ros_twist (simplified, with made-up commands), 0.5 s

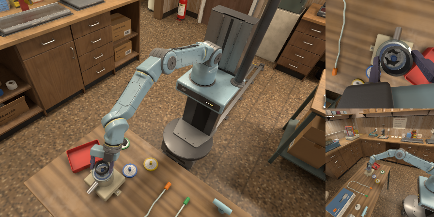R 839 29 926, 45 22 -86, 45 -89 0, 64. Base. Camera 1064 380 1706, -58 -37 -72, -61 79 9

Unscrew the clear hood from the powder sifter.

twist: {linear: {x: 0.045, y: -0.001, z: 0.000}, angular: {x: 0.01, y: 0.00, z: -1.44}}
gripper: {position: 0.061}
cmd_vel: {linear: {x: 0.000, y: 0.000}, angular: {z: 0.000}}
